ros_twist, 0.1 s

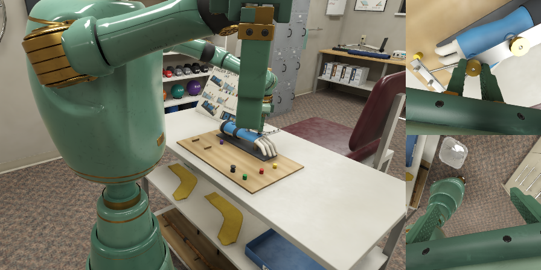R 397 -436 535, 0 0 -100, 0 -100 0, 110. L 454 438 134, 0 1 -100, -12 99 1, 23. Base. Camera 397 -725 620, -15 89 -42, 98 18 3

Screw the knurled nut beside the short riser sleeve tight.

right_twist: {linear: {x: 0.000, y: 0.000, z: 0.000}, angular: {x: 0.00, y: 0.00, z: 0.00}}
right_gripper: {position: 0.110}
left_twist: {linear: {x: -0.002, y: 0.000, z: 0.007}, angular: {x: 0.00, y: 0.00, z: -0.24}}
left_gripper: {position: 0.013}
cmd_vel: {linear: {x: 0.000, y: 0.000}, angular: {z: 0.00}}
